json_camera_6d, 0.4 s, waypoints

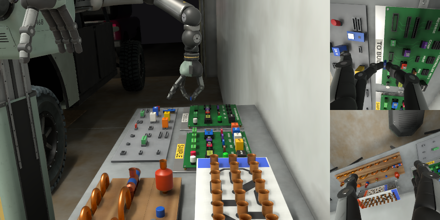R -247 -127 783, 6 96 27, 37 -27 89, 126, tips 0 -75 145, 23 74 147, 0 74 147, -23 74 147. L 106 -56 1495, 1 96 27, 99 2 -11, 0, tips 0 9 144, 23 -85 142, 0 -8 146, -23 -87 141. Base. Camera 448, -6 -96 -27
{"right": {"position": [-0.247, -0.127, 0.783], "rotation": [-0.928, -0.048, 0.369, 0.368, -0.270, 0.890], "gripper": 0.126, "thumb": [0.000, -0.075, 0.145], "index": [0.023, 0.074, 0.147], "middle": [0.000, 0.074, 0.147], "ring": [-0.023, 0.074, 0.147]}, "left": {"position": [0.106, -0.056, 1.495], "rotation": [0.111, -0.273, 0.955, 0.994, 0.024, -0.109], "gripper": 0.000, "thumb": [0.000, 0.009, 0.144], "index": [0.023, -0.085, 0.142], "middle": [0.000, -0.008, 0.146], "ring": [-0.023, -0.087, 0.141]}, "base": [0.000, 0.000, 0.000]}

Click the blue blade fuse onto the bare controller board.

{"right": {"position": [-0.247, -0.127, 0.783], "rotation": [-0.928, -0.048, 0.369, 0.368, -0.272, 0.889], "gripper": 0.126, "thumb": [0.000, -0.075, 0.145], "index": [0.023, 0.074, 0.147], "middle": [0.000, 0.074, 0.147], "ring": [-0.023, 0.074, 0.147]}, "left": {"position": [0.204, -0.045, 1.481], "rotation": [0.096, -0.279, 0.956, 0.994, 0.073, -0.079], "gripper": 0.000, "thumb": [0.000, -0.012, 0.133], "index": [0.023, -0.089, 0.140], "middle": [0.000, 0.024, 0.125], "ring": [-0.023, -0.079, 0.144]}, "base": [0.000, 0.000, 0.000]}
